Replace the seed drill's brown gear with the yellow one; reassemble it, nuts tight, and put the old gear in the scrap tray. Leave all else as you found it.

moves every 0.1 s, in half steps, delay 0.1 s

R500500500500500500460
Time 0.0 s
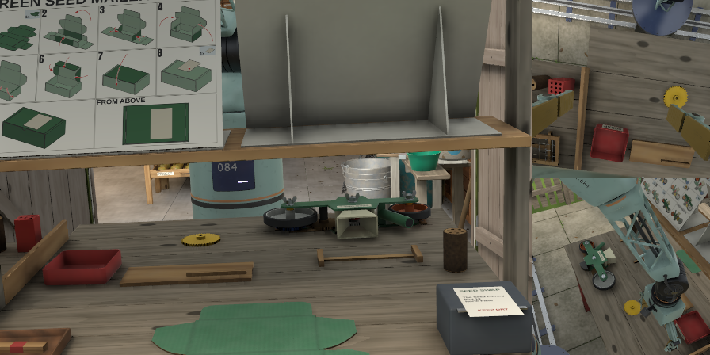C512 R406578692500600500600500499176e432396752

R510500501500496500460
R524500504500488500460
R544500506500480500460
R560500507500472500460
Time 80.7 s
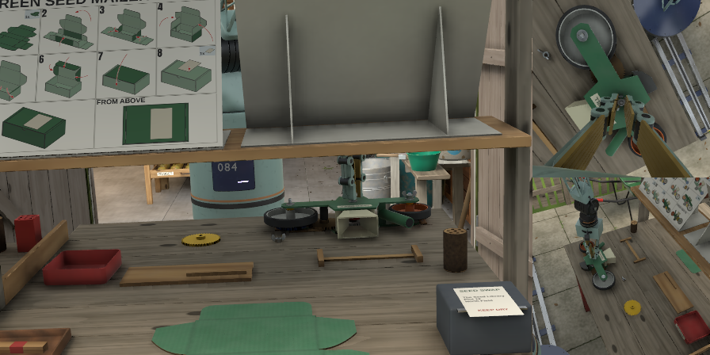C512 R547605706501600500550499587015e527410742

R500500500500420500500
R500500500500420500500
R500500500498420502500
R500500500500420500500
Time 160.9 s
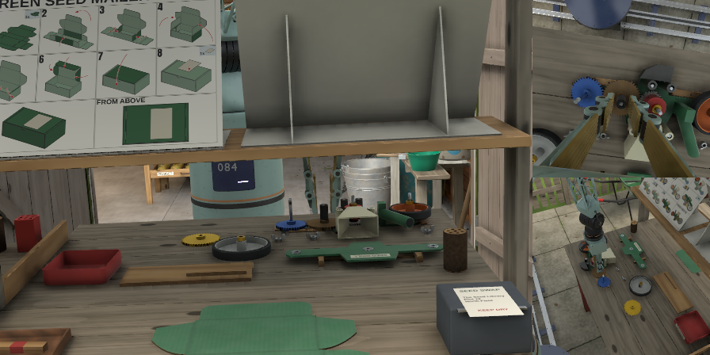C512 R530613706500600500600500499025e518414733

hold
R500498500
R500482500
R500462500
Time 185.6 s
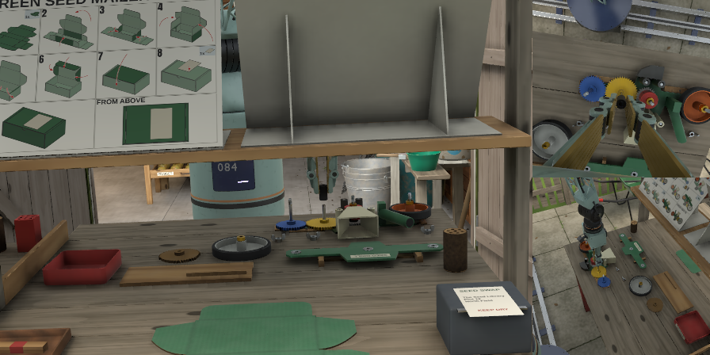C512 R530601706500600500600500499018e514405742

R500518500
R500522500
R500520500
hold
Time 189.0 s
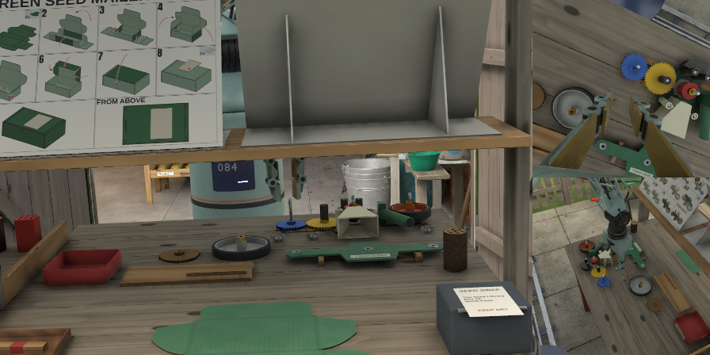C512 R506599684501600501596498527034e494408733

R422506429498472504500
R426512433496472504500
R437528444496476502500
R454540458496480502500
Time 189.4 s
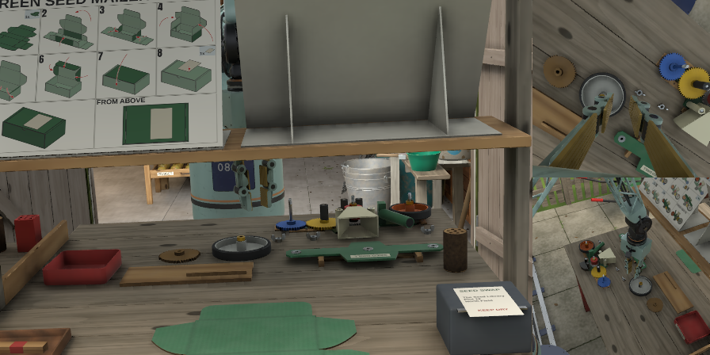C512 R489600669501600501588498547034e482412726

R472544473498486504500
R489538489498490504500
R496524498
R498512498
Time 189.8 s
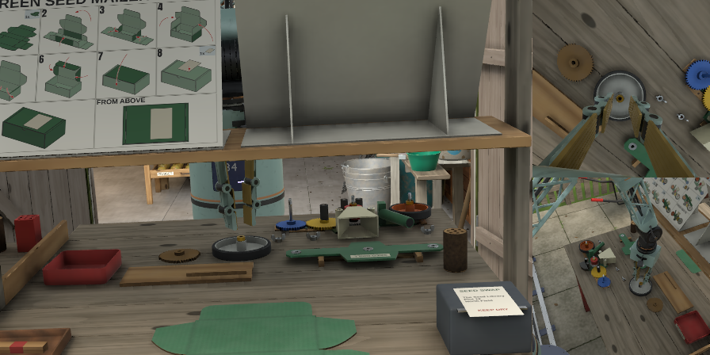C512 R482609663501600502582498557034e478420718

hold
hold
hold
R500518500
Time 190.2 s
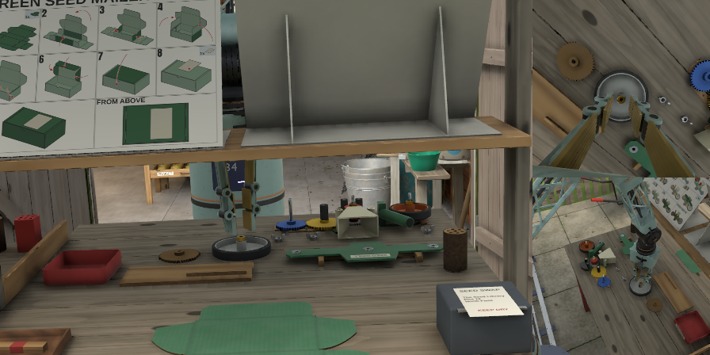C512 R482610663500600501582500558034e478421717

R500538500
R500544500
R500534500
R500520500498500500500
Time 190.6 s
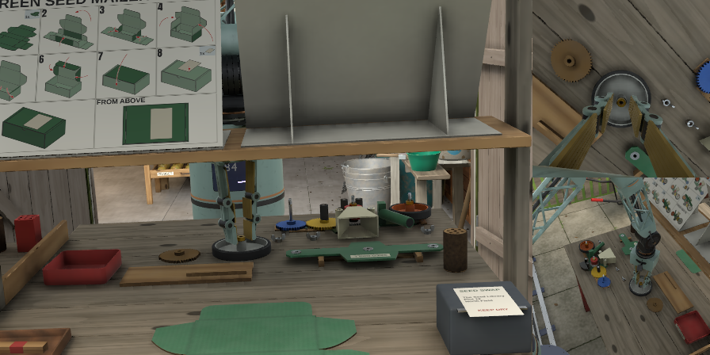C512 R482617663500600501582499558034e479426714

hold
hold
hold
R500500500500500500466
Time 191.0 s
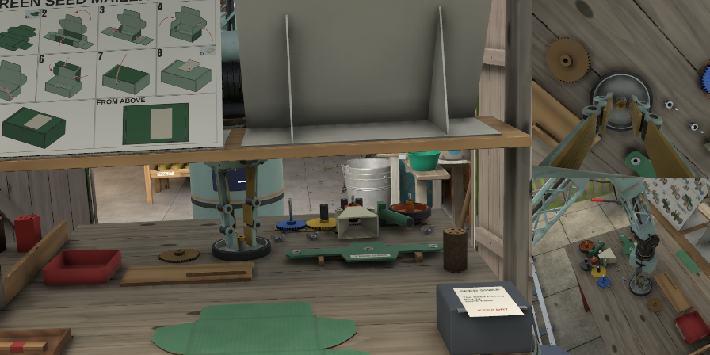C512 R482619663500600500582500558034e479427712

hold
hold
hold
hold
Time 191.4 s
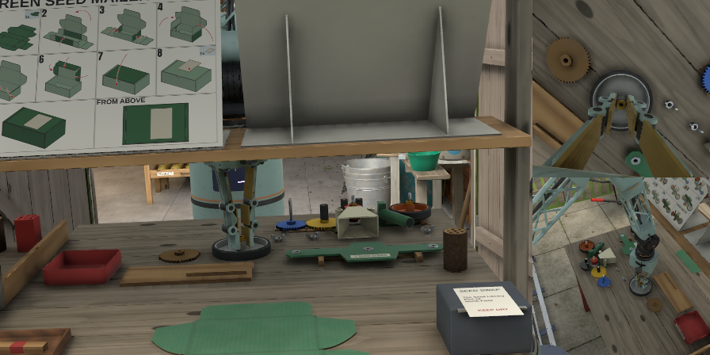C512 R482619663500600500582500558021e479427712

hold
R500498500
R500488500
R502472500
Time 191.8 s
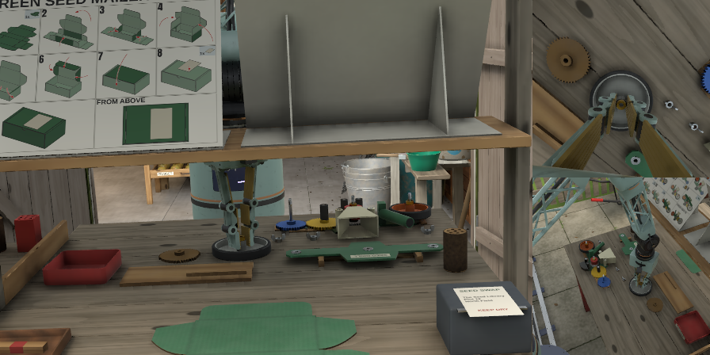C512 R482619663500600500582500558021e479427712

R504452504500498500500
R505438508
R511432517502496500500
R518434526502492500500
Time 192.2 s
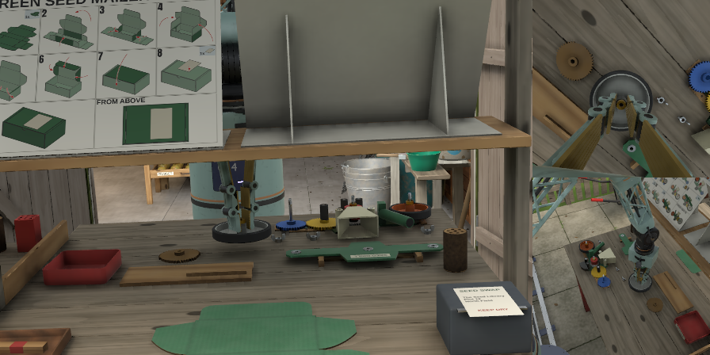C512 R483608664500600499581500559021e479420718

R523446534502488500500
R530460545502486500500
R537476557502484500500
R544488570502480500500
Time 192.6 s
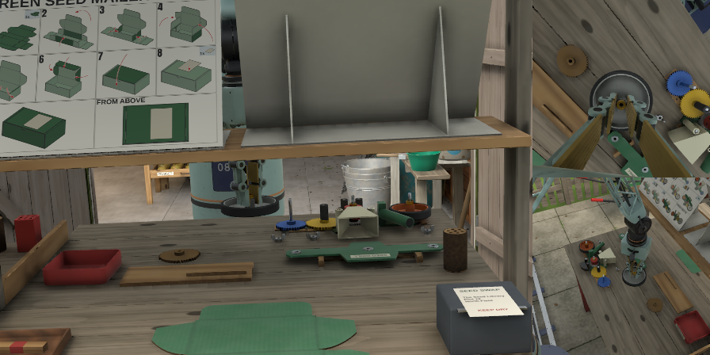C512 R488597673500600499575501566021e482409729

R551496579502476500500
R557498585504474498500
R557500585504474498500
R551500581504474498500
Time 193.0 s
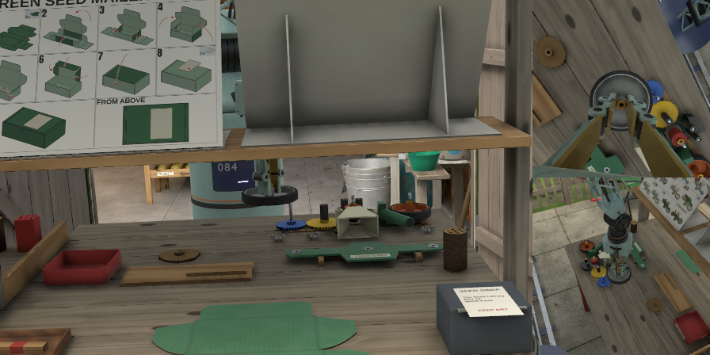C512 R500596691499600499561502579021e490403736

R542504568504478498500
R533506553504484498500
R521508534504490498500
R512510519502492498500
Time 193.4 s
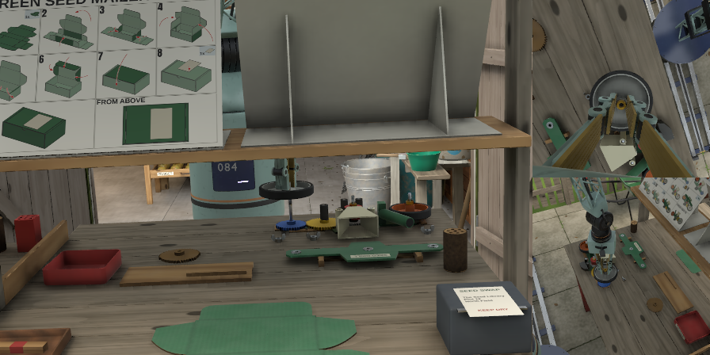C512 R509597705499600499549501587021e499401742

R505506508
R504502504
hold
hold
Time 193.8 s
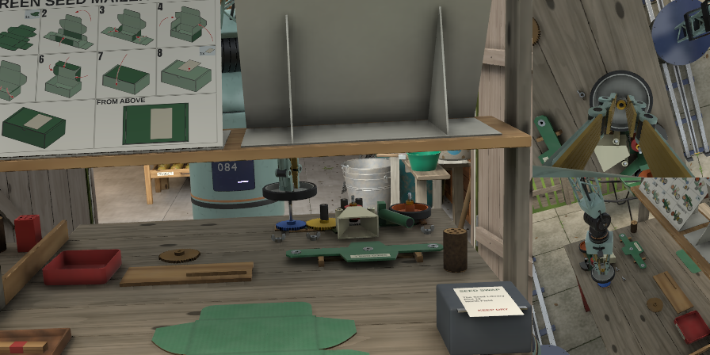C512 R510598707500600500547500588021e500401741

hold
R500508500
R500518500
R500520500
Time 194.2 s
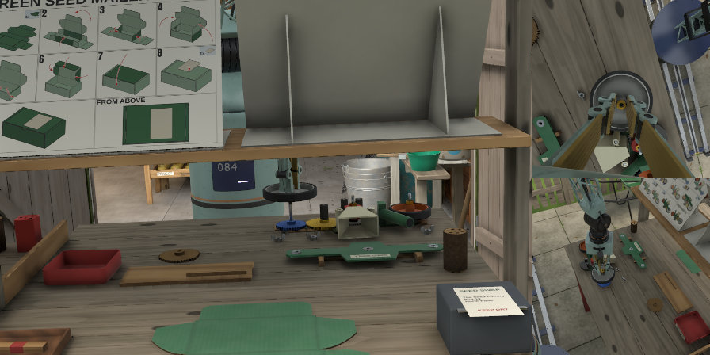C512 R510600706500600500547500588021e500402741

R500516500
R500508500
hold
hold
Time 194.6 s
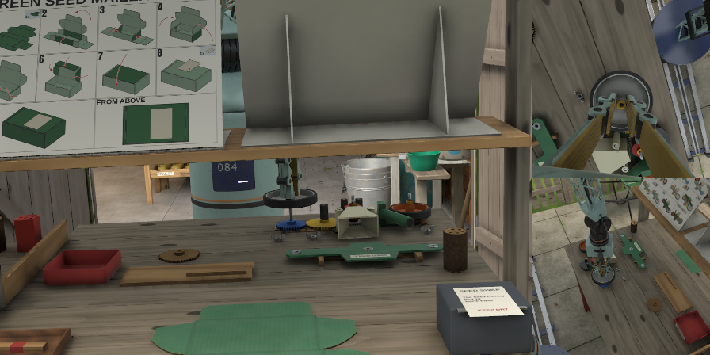C512 R510603706500600500547500588021e501405738

hold
R500510500
R500522500
R500532498
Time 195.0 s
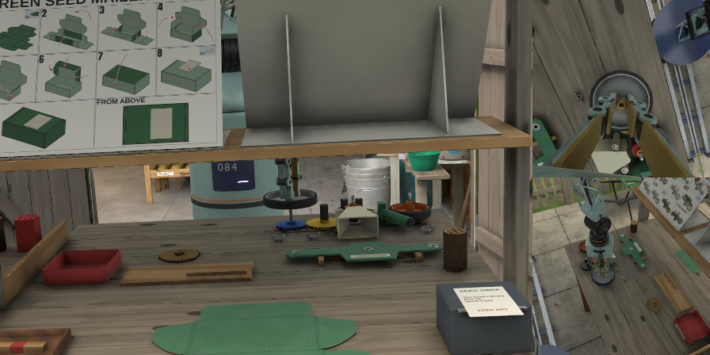C512 R510604707500600500547500588021e501405737

R500536500
R500534500
R500528500
R500520500
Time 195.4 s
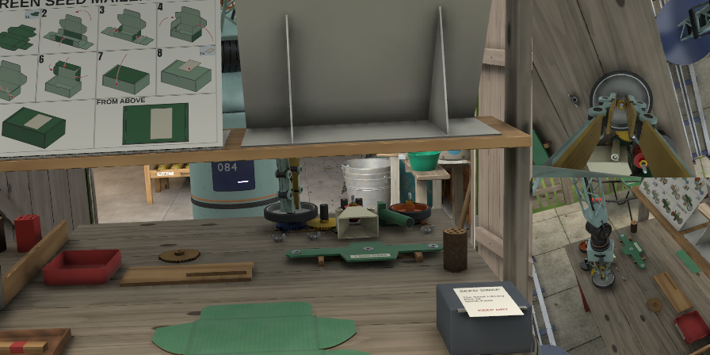C512 R510613706500600500547500588021e503412730

R500514500
hold
hold
hold
R500502500500500500513
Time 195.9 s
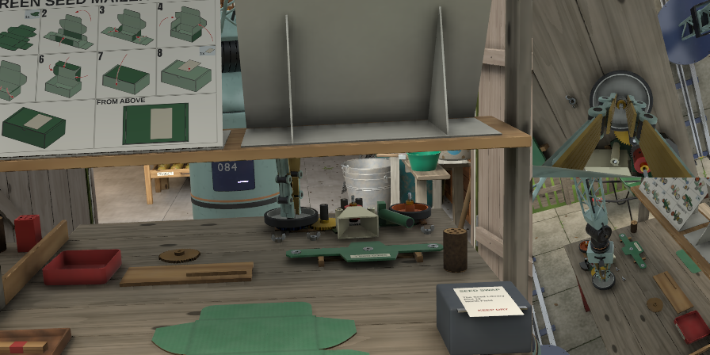C512 R510614706500600500547500588021e504414728

hold
hold
hold
R500492500
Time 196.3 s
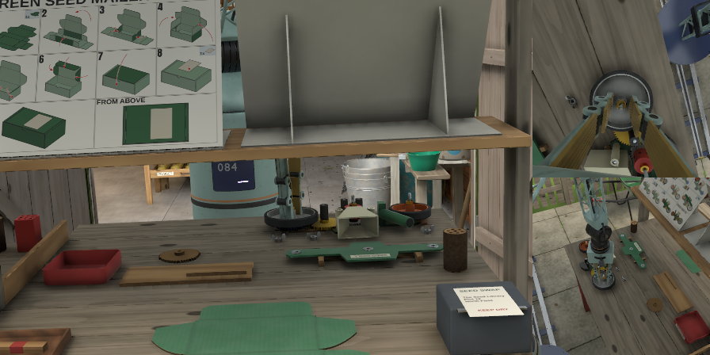C512 R510615706500600500547500588034e504414728

R500478500
R498462502
R498452500
R500454500
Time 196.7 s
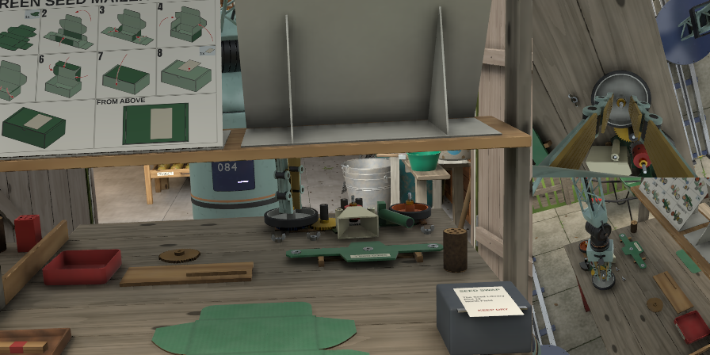C512 R510610706500600500547500588034e503410732

R502462500
R500476500
hold
hold
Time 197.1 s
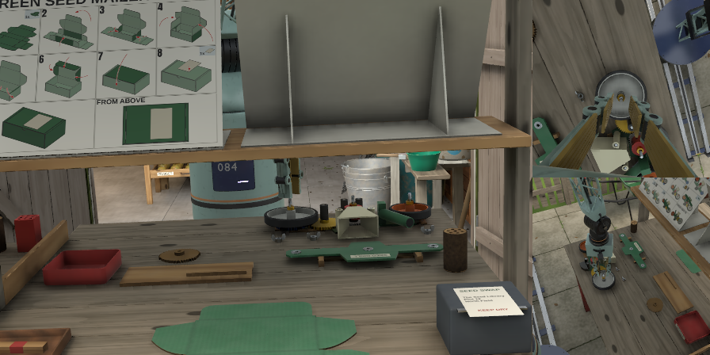C512 R510601707500600500547500588034e501404739

hold
hold
R512496481500496500540
R524492460500492500540
